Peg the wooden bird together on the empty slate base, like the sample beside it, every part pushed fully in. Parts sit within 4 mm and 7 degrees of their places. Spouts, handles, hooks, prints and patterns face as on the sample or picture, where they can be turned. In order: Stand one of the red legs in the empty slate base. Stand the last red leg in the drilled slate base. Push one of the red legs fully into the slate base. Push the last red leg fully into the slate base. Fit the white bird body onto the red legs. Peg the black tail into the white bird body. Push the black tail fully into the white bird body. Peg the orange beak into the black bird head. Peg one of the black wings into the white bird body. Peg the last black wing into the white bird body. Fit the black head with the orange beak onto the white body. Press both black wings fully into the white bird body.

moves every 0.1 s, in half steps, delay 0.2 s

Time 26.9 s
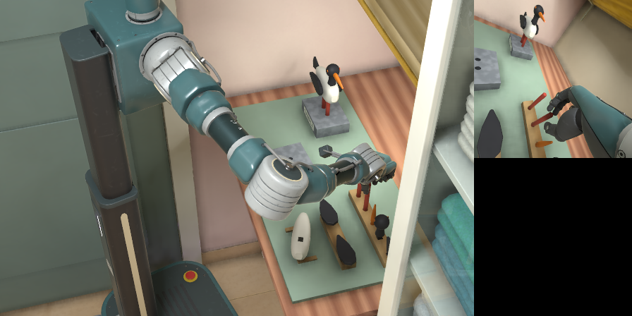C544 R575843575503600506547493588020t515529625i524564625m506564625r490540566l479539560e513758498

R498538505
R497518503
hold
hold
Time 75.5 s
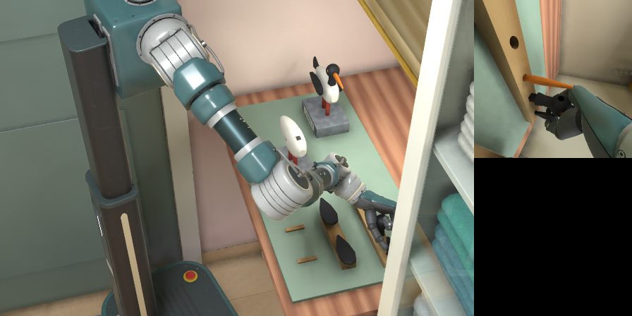C544 R584855540519559421597501524008t515534624i524558625m507557625r490540566l478539560e516777514

Rt499502500i500495500m500495500
Rt500503499i499499499m500499499
Rt501510496i498497498m499497497r500500498l501500498
Rt502517494i498494497m499494496r500500497l501500497
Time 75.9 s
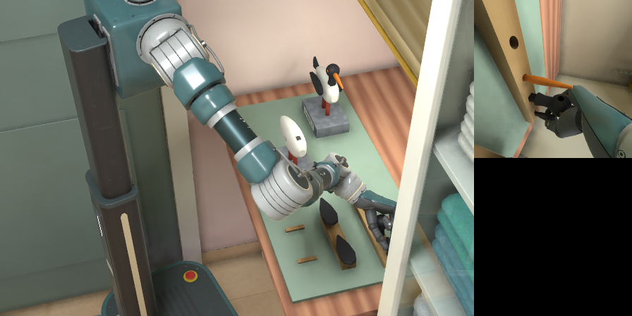C544 R584855540519559421597501524003t515535625i524554626m507553626r490540566l478539560e516777514

Rt502517494i499493497m499493496r500500497
Rt501515495i499492497r500500497l501500497
Rm499492497r500500497
Rr500500497l501500498
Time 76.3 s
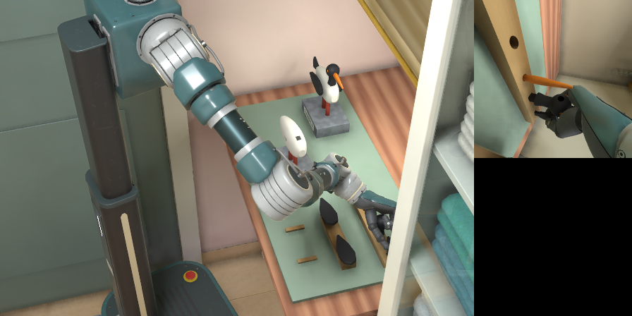C544 R584855540519559421597501524001t516538624i524554625m506553625r490540563l479539557e516777514

Rm500492496r500500497l500500498
R496492501
R496466501r500501497l500501498
R491436503499496503500e506456475
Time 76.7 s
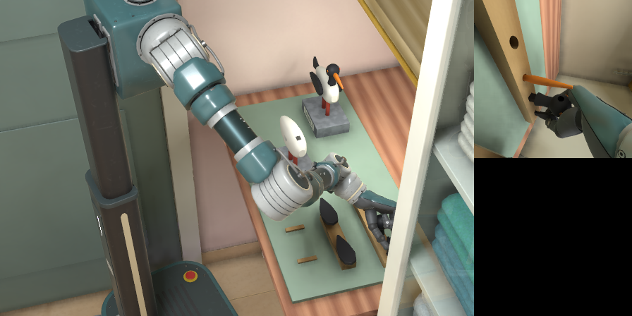C544 R584855540519559421597501524001t515537624i524554625m507553625r490540560l479539554e516777514

R468418511497484514500
R441418519493472528500r500501499l500501499
R422426526490462538500
R416436528487458541500
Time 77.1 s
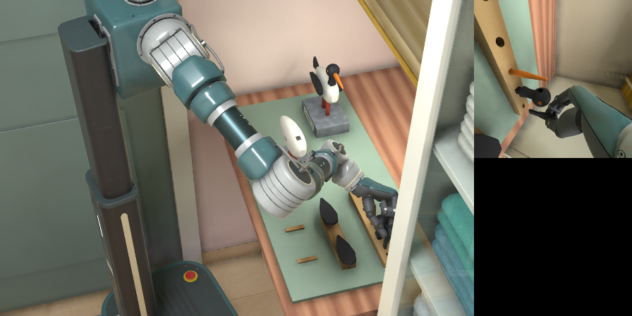C544 R580843541521559422595507531001t516537624i524554625m507553625r490541558l479540552e517770509

R413442531488456543500t501516494r499501499l500501499
R415444535488454543500
R419448540488454543500
R423454545488454543500
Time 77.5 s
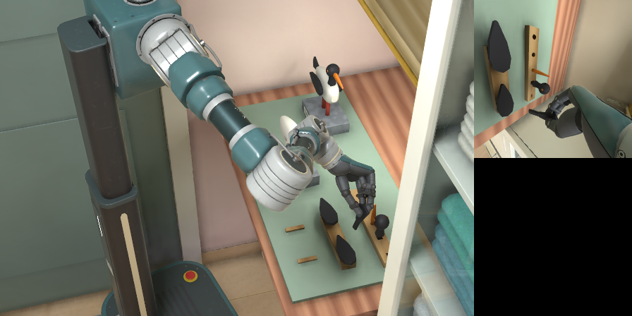C544 R564830547527559424576535555001t516537624i524554625m507553625r490542557l478542551e514755501

R426460554490456544500
R430464561490456544500
R434474572490454542500
R440482581490452542500
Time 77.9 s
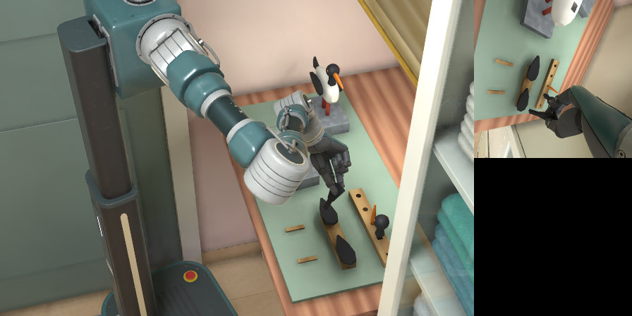C544 R550821556532562429542558570001t516537624i524554625m507553625r490542556l478542551e513748498

R447488589491454541500
R451492596491454541500
R453498602491454541500e557568588
R455502605491452541500
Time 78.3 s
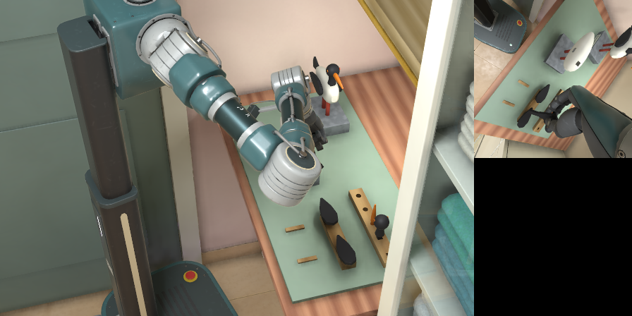C544 R538818573536568436500569572001t516537624i524554625m507553625r490542556l478542551e520757506

R457504607491454539500
R457504607493454539500
R457502605493454541500e545522620
R457502605493454541500e549494620
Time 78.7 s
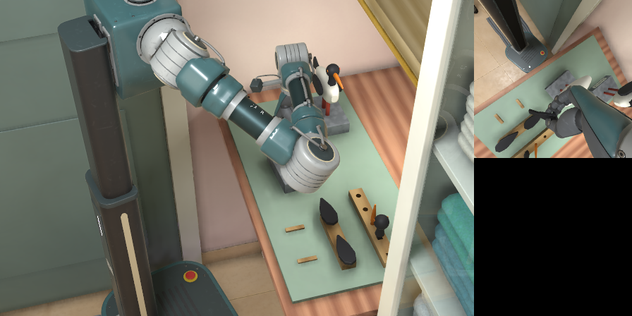C544 R530819595535574443457567561001t516537624i524554625m507553625r490542556l478542551e531771527

R459502604493454539500e545480626
R457504607493454539500e532484631
R459506604491454541500e522482632
R460508603491454541500e510478636
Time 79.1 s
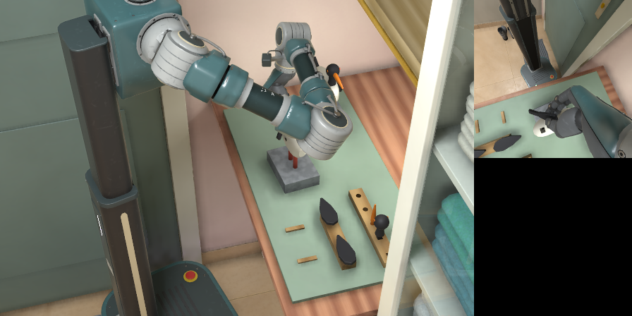C544 R522820616531581450424553538001t516537624i524554625m507553625r490542556l478542551e540773552

R467514599491454539500e497480635
R476522594488454538500e483480638
R491540582483452536500e470482636
R505550573482454532500e454490633
